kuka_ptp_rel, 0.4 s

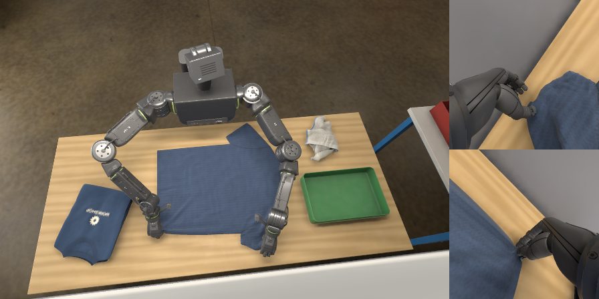R joints 89 54 -119 96 44 -40 73, 575 -280 20, 0 0 -100, 100 -2 0, 0, tips 11 32 105, 19 42 105, 5 43 106, -11 38 102, -23 40 92. L joints 71 31 -79 57 72 -45 7, 697 198 55, 0 0 -100, -93 36 0, 36, tips 13 -16 104, 17 -64 105, 4 -64 105, -11 -64 103, -23 -65 92. Torso joints 703. Base. Camera 798 -9 1320, -44 6 -90, 12 99 1

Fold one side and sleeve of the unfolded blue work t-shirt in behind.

R: PTP_REL {A1 -0.06, A2 -0.04, A3 0.00, A4 -0.07, A5 -0.03, A6 0.04, A7 0.02}
L: PTP_REL {A1 1.53, A2 1.13, A3 -2.03, A4 0.41, A5 0.29, A6 0.04, A7 2.79}
